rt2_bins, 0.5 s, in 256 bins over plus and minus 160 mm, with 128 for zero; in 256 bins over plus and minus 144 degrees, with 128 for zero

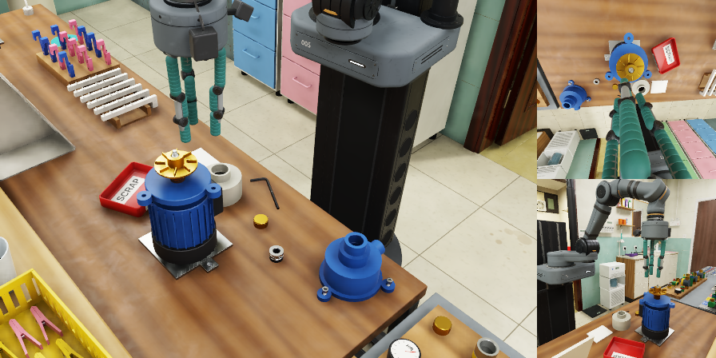R 580 95 244, 0 -1 -100, 56 -83 1, 38. Base. Camera 1048 639 732, -58 -50 -64, -66 75 1

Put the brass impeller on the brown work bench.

0 149 116 97 128 128 128 179 128 128 128
